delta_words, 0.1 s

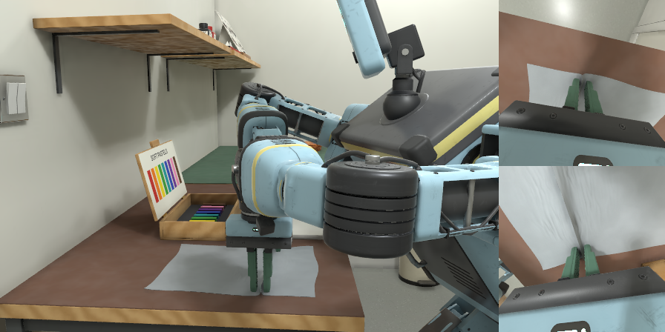R 47 339 993, 0 100 0, -99 0 13, 12. L 14 339 786, 0 100 0, -99 0 14, 12. Base. Camera 1152, 0 16 99, 100 2 0

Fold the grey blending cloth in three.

R left 3 down 2 away 1 tipaway 0 close 6 L left 2 down 4 tipaway 0 close 6 B500500500
